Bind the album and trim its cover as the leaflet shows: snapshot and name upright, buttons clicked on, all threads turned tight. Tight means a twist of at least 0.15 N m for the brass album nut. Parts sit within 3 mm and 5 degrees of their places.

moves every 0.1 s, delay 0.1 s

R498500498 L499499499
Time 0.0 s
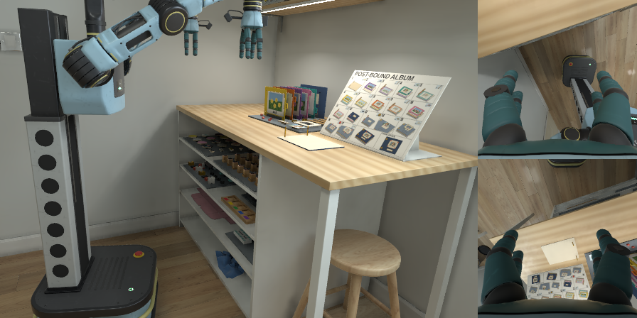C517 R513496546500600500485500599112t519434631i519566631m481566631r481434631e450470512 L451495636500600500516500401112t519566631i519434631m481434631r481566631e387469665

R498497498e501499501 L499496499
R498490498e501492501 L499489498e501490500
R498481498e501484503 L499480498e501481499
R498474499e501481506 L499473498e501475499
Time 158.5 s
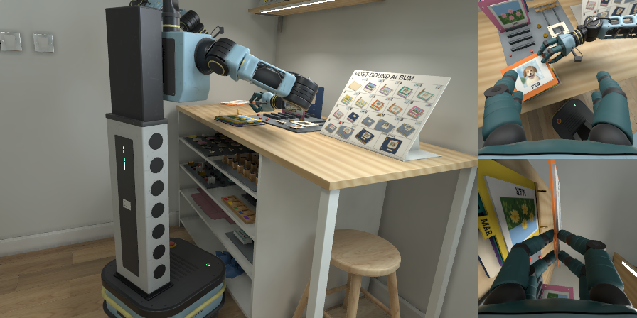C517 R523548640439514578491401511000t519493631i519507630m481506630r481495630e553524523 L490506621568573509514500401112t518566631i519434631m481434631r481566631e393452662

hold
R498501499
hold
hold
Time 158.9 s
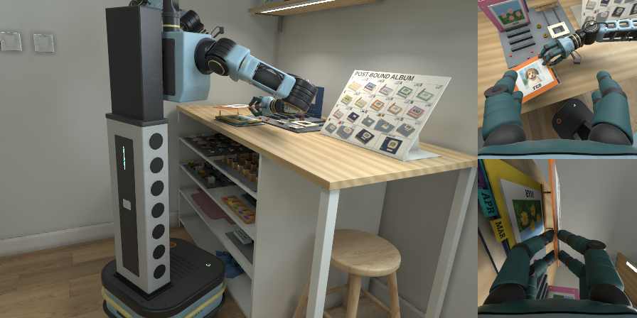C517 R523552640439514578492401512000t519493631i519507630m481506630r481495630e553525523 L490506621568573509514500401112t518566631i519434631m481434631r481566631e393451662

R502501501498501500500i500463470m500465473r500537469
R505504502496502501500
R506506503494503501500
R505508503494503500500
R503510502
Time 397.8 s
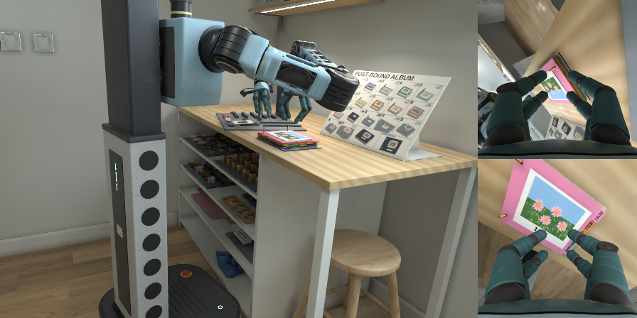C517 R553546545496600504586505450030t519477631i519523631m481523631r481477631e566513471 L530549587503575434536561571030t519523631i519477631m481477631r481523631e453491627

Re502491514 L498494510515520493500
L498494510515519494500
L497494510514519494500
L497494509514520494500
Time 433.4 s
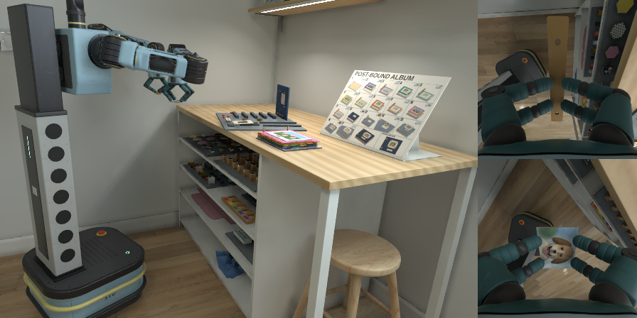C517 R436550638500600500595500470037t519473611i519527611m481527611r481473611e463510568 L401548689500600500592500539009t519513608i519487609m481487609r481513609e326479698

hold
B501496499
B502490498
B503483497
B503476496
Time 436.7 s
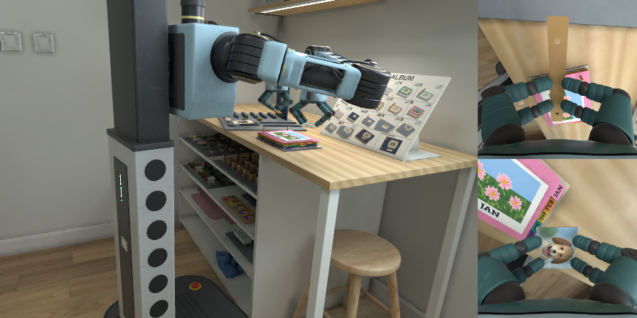C517 R565550524500600500588500452037t519473611i519527611m481527611r481473611e576510450 L541548580500600500598500520009t519513608i519487609m481487609r481513609e468479604

hold
hold
hold
hold
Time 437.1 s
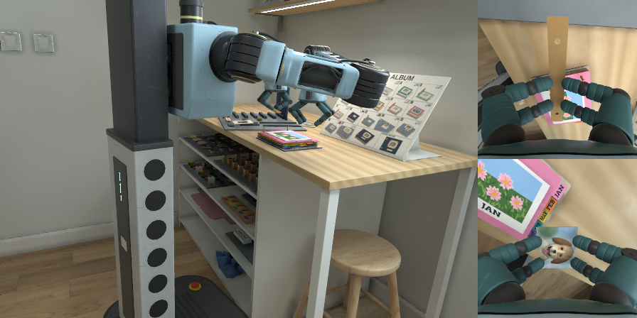C517 R564550524500600500588500452037t519473611i519527611m481527611r481473611e576510450 L540548581500600500598500520009t519512608i519487609m481487609r481512609e468479604

hold
R501505496500496500500 L499500499500504500500
R505513491500492500500 L499501498500509500500
R509522485500486500500 L499502496500515500500
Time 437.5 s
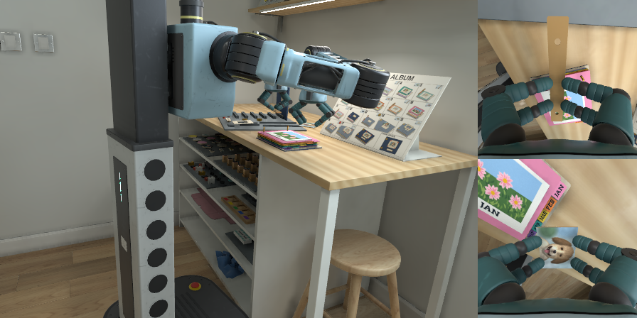C517 R565552523500600500589500455037t519473611i519527611m481527611r481473611e576510448 L540548581500600500599500516009t519512608i519487609m481487609r481512609e469479604

R511528481500482500500 L499503495500519500500
R512532479499480500500 L499503494500522500500
R512532480499480500500 L499503495500524500500
R510531484500484500500 L499503495500525500500
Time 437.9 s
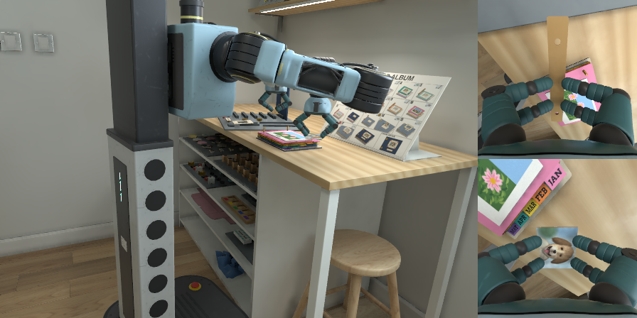C517 R569561517500600500597500474037t519473611i519527611m481527611r481473611e575513441 L540549579500600500600500493009t519512608i519487609m481487609r481512609e469480604

R507528488500488500500 L499503495500525500500
R504523493 L499503494500525500500
R501519496 L499503494500524500500
R500516498 L499504495500524499500
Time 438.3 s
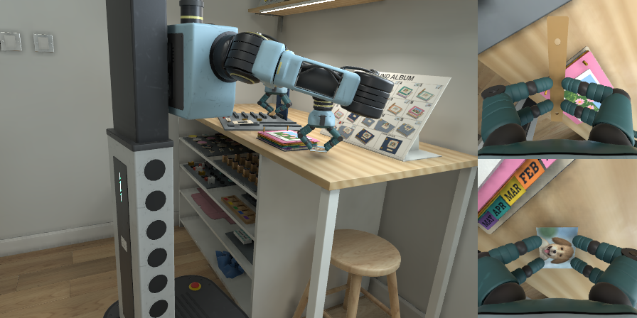C517 R570569514499600500599501484037t519473611i519527611m481527611r481473611e574515438 L540550578500600500595500470009t519512608i519487609m481487609r481512609e470481604

R499514499 L499504495500524499500
L499503495500525500500
L499503495500525500500
R499501500 L499503495500525500500
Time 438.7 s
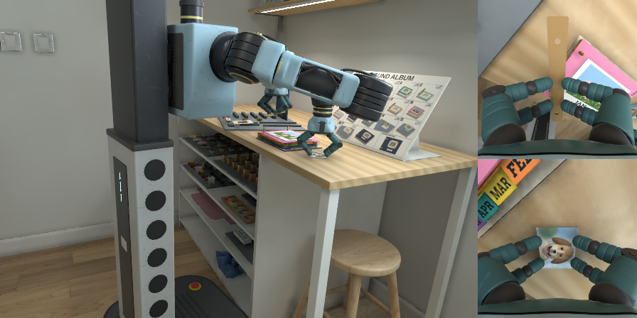C517 R571573514499600499599500484037t519473611i519527611m481527611r481473611e574516438 L540551576500600501583500445009t519512608i519487609m481487609r481512608e470482604

L499504495500524500500e503502499
L499504495500524500500e504501498
L499504494500524500500
L499506494499524500500
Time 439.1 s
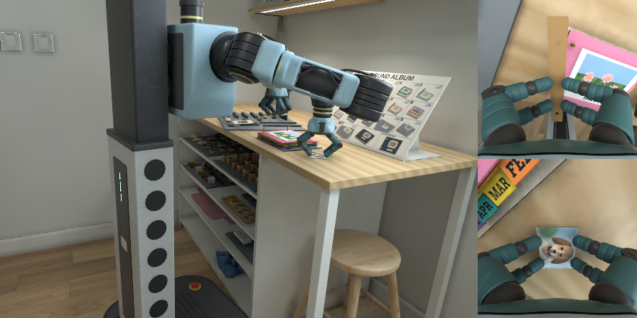C517 R570573514500600500599500484037t519473611i519527611m481527611r481473611e574516438 L540553574500600501566500424009t519512608i519487609m481487609r481512608e471483604

L499509495499523500500
L499515496500518500500
L499519498500511500500
L499516499
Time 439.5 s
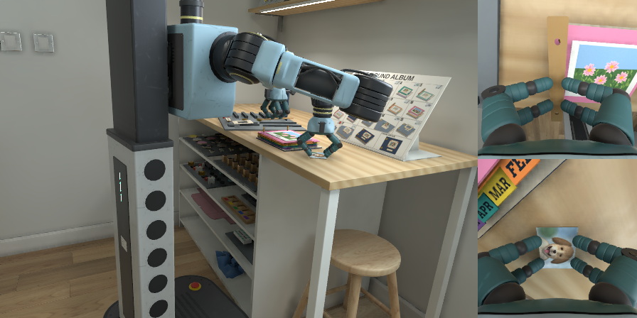C517 R570573514500600500599500484037t519473611i519527611m481527611r481473611e574516438 L540557573500600500545500411009t519512608i519487609m481487609r481512608e472486604

hold
L499504499500501499500
hold
hold
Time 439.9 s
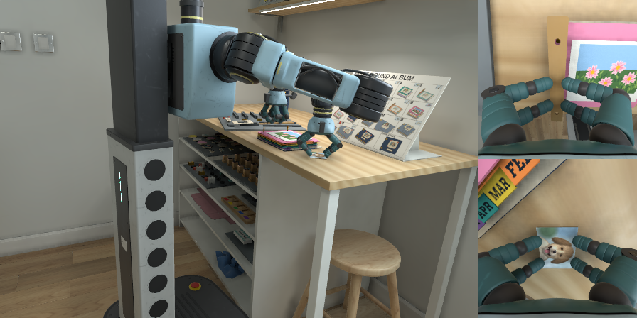C517 R570573514500600500599500484037t519473611i519527611m481527611r481473611e574516438 L540560573500600500543500410009t519512608i519487609m481487609r481512608e472487604

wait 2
Rt500504498i500494497m500493497r500506497
Rt500501499i500498499m500498499r500502499
Rt500499501i500501501m500501501r500499501
Rt500498502i500502502m500502502r500497503
Rt500495504i500505504m500505504r500495504
hold
Rt500497503
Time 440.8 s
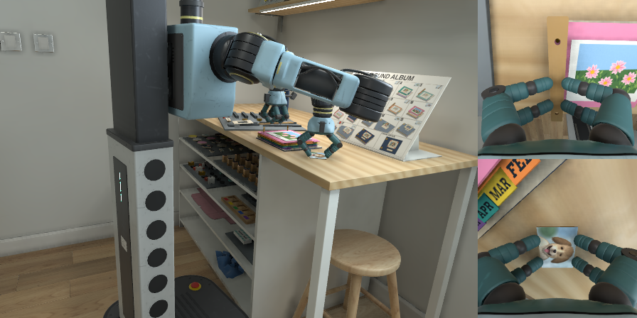C517 R570573514500600500599500484044t519470614i519530614m481530614r481470614e574516438 L540560573500600500543500410009t519512608i519487609m481487609r481512608e472487604

Rt500497502i500503502m500502502r500497502
hold
Rm500502501 L499499500i500507496r500494496
R499500499m500502501
R499492499t500498501i500502501r500498501
R499480500t500498501m500502501
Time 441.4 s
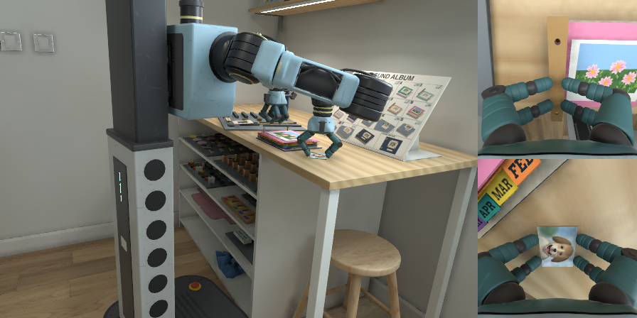C517 R570572514499600500599501484049t519467616i519532616m481532616r481468616e574516437 L540560573500600500543500410009t519512608i519487609m481487609r481512609e472487604

R498466503503499499500i500501500m500501500r500499500
R495458507507498499500t500501500i500499500m500500499r500501500
R492455513512496499500t500501499r500501499
R490456518517495499500
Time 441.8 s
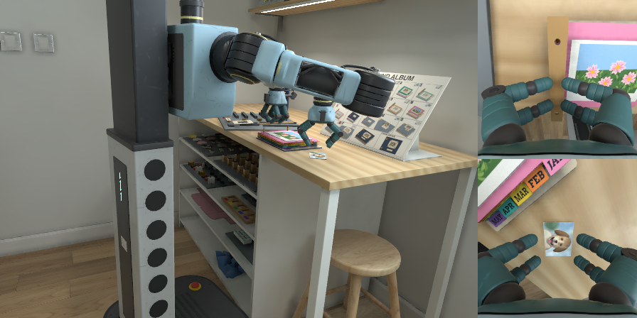C517 R570561516500600506599500486049t519467616i519532616m481532615r481467616e575513437 L540560573500600500543500410009t519512608i519487609m481487609r481512609e472487604

R489458522520494499500
R488460523522494499500
R487461524523494499500
R487461524523494499500
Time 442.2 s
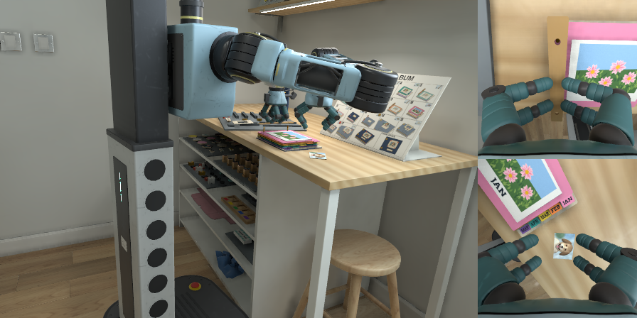C517 R566547524501596529600501493048t519468616i519532616m481532615r481468615e574510434 L540560573500600500543500410009t519512608i519487609m481487609r481512609e472487604

R487462524523494499500
R488464523522494499500
R490470519519494499500
R492477515515496499500
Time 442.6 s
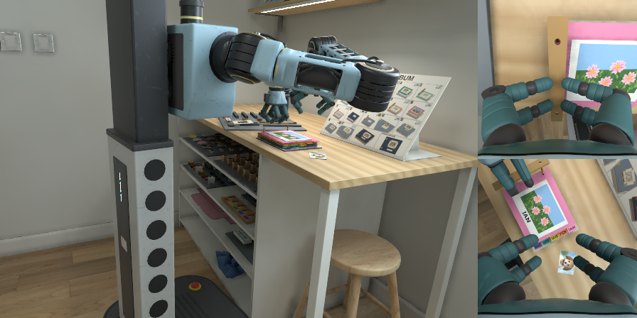C517 R563536532500586550600500499048t519468616i519532616m481532615r481468615e574509431 L540560573500600500543500410009t519512608i519487609m481487609r481512609e472487604

R495486509
R497492504505499500500
hold
hold
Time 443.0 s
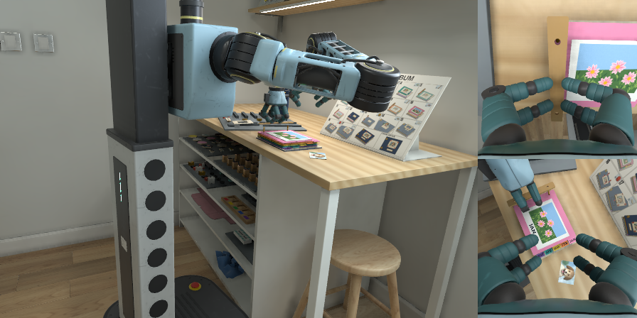C517 R562532534499582557600500501048t519468616i519532616m481532615r481468615e574509431 L540560573500600500543500410009t519512608i519487609m481487609r481512609e472487604

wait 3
R498500500
Li500507495
hold
hold
L499504500501500501500
L499508500502500502500
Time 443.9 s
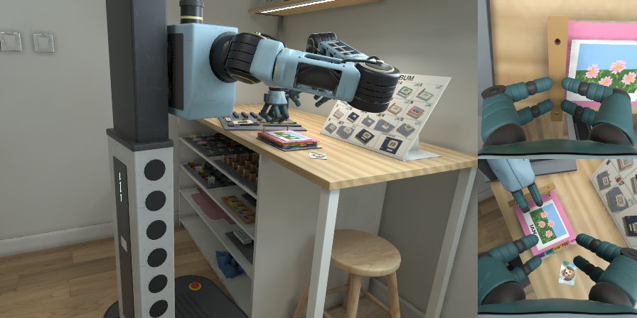C517 R562532534499582557600500502048t519468616i519532616m481532615r481468615e574509431 L540560573500600500543500410009t519513608i519487609m481487609r481512609e472487604

L499511500
L500511500
L499513500
L499515500
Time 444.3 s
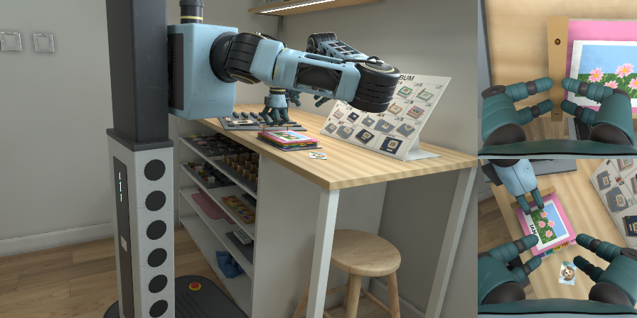C517 R562532534499582557600500502048t519468616i519532616m481532615r481468615e574509431 L540564573498600502543502410009t519513608i519487609m481487609r481512609e474488603

L498512500
L499507500
hold
hold
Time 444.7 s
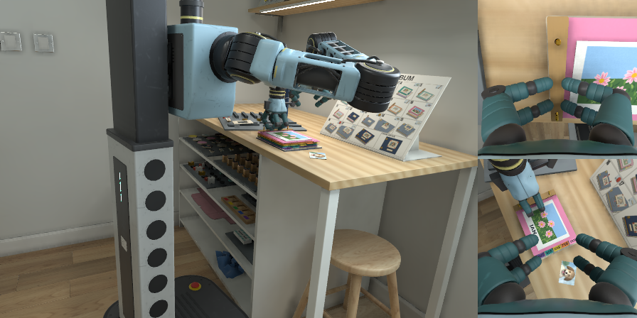C517 R562532534499582557600500502048t519468616i519532616m481532615r481468615e574509431 L540567573498600502543502410009t519512608i519487609m481487609r481512609e475490603

hold
hold
Lt500497499i500506496m500505497r500496498
Lt500499500i500502499m500502499r500499499
Lt500501500i500499500m500499500r500501500
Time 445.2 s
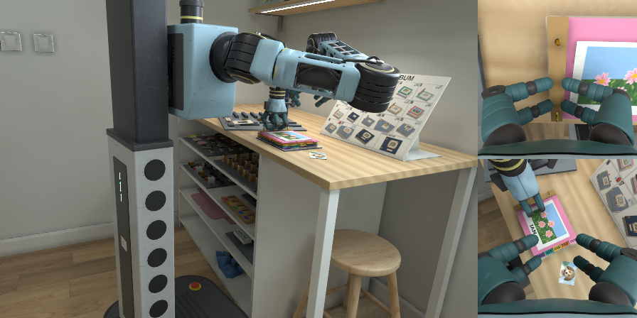C517 R562532534499582557600500502048t519468616i519532616m481532615r481468615e574509431 L540567573499600502543502410009t519513609i519487609m481487609r481513609e475490603

Lt500503500i500496500m500496500r500503500
Lt500505500i500495500m500495500r500504500
Lr500504500
Lr500503500
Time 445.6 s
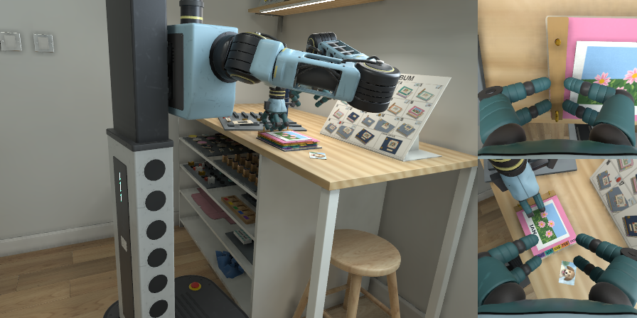C517 R562532534499582557600500502048t519468616i519532616m481532615r481468615e574509431 L540567573499600502543502410018t519517609i519483609m481483609r481516609e475490603

hold
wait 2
L499498500
L499488500
L499475499500500499500
